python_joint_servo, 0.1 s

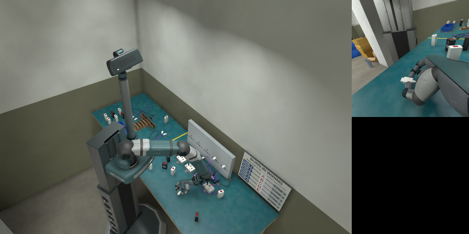R joints -40 89 66 82 -117, 333 180 33, -6 -75 -66, -100 10 -2, 4, tips 17 33 107, 20 59 109, 6 45 63. Torso joints 819. Base. Camera 838 -699 1617, -40 65 -65, 84 53 1
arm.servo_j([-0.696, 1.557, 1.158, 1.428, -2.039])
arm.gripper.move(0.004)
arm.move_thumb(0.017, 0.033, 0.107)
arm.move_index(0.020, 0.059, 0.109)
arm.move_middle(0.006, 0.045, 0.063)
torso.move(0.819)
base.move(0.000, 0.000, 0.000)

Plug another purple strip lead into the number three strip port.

arm.servo_j([-0.696, 1.407, 1.353, 1.288, -2.042])
arm.gripper.move(0.000)
arm.move_thumb(0.019, 0.047, 0.100)
arm.move_index(0.021, 0.044, 0.100)
